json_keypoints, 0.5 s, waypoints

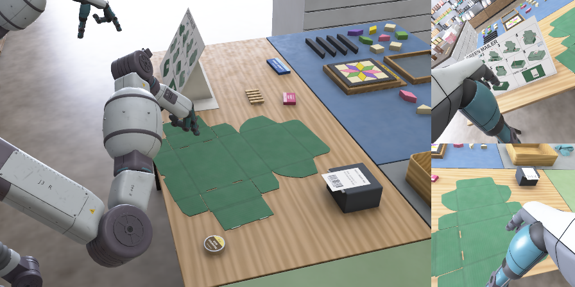R 619 7 181, 2 40 -92, 78 -58 -23, 83, tips 21 -14 152, 22 125 154, 8 55 93. L 525 578 289, 0 0 -100, -100 0 0, 85, tips 21 14 152, 22 -129 153, 9 -54 93. Base. Camera 302 -1141 941, 29 76 -58, 92 -38 -4
{"right": {"points": [615.8, -40.4, 290.8, 578.3, 37.5, 192.7, 659.1, -22.5, 168.8], "thumb": [21.5, -13.8, 151.9], "index": [21.9, 125.4, 154.1], "middle": [8.1, 54.7, 93.0]}, "left": {"points": [525.0, 578.1, 409.2, 472.4, 577.8, 289.2, 577.7, 577.8, 289.2], "thumb": [21.4, 13.9, 151.8], "index": [21.8, -129.3, 152.5], "middle": [8.7, -54.3, 92.9]}, "base": [0.0, 0.0, 0.000]}

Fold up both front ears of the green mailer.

{"right": {"points": [602.0, -175.5, 263.3, 594.6, -86.2, 168.1, 628.3, -178.6, 135.3], "thumb": [21.2, -13.5, 151.9], "index": [21.8, 129.6, 152.5], "middle": [8.1, 54.7, 92.8]}, "left": {"points": [525.2, 578.2, 409.7, 472.5, 578.0, 289.7, 577.9, 578.0, 289.7], "thumb": [21.4, 13.5, 151.9], "index": [22.5, -129.6, 152.6], "middle": [8.7, -53.9, 93.5]}}
